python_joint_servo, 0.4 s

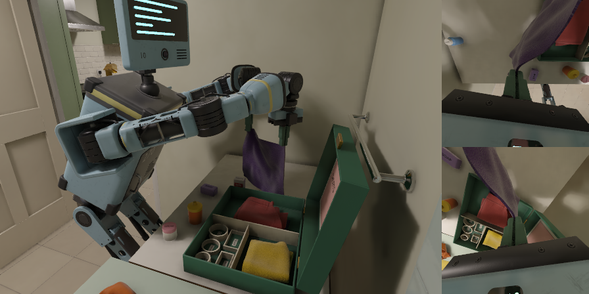R joints 132 -3 -85 43 -83 103 -75, 612 -6 1078, 0 1 -100, 85 53 1, 2. L joints 135 32 -84 100 -73 102 48, 478 133 1082, 1 0 -100, -38 -92 0, 3. Torso joints 397. Base. Camera 549 -884 1389, -17 92 -36, 98 18 0
right.servo_j([2.301, -0.050, -1.488, 0.743, -1.445, 1.791, -1.312])
right.gripper.move(0.002)
left.servo_j([2.351, 0.566, -1.471, 1.748, -1.276, 1.773, 0.831])
left.gripper.move(0.003)
torso.move(0.397)
base.move(0.000, 0.000, 0.000)

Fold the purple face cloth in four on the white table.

right.servo_j([2.365, 0.038, -1.460, 0.796, -1.419, 1.865, -1.403])
right.gripper.move(0.000)
left.servo_j([2.467, 0.495, -1.519, 1.639, -1.187, 1.786, 0.595])
left.gripper.move(0.005)
